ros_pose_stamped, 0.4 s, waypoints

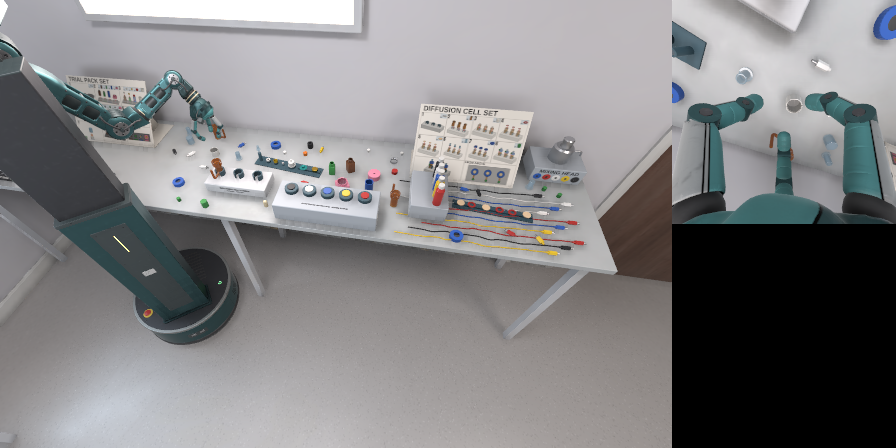R 141 -452 149, -2 1 -100, 67 75 -1, 56, tips 0 -36 152, 32 18 152, -31 18 152. Base. Camera -1160 -436 986, 56 -25 -79, -45 -89 -3
pose: {position: {x: 0.1411, y: -0.4516, z: 0.1494}, orientation: {x: -0.356, y: -0.934, z: 0.000, w: 0.009}}
gripper: {position: 0.0558}
thumb: {thumb_x: 0.0000, thumb_y: -0.0360, thumb_z: 0.1521}
index: {index_x: 0.0317, index_y: 0.0183, index_z: 0.1521}
middle: {middle_x: -0.0312, middle_y: 0.0180, middle_z: 0.1523}
base: {forward: 0.0000, left: 0.0000, turn_left: 0.000}

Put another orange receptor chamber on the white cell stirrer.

pose: {position: {x: 0.2101, y: -0.4628, z: 0.1491}, orientation: {x: -0.204, y: -0.979, z: 0.000, w: 0.007}}
gripper: {position: 0.0563}
thumb: {thumb_x: 0.0000, thumb_y: -0.0361, thumb_z: 0.1521}
index: {index_x: 0.0316, index_y: 0.0185, index_z: 0.1521}
middle: {middle_x: -0.0317, middle_y: 0.0186, middle_z: 0.1523}
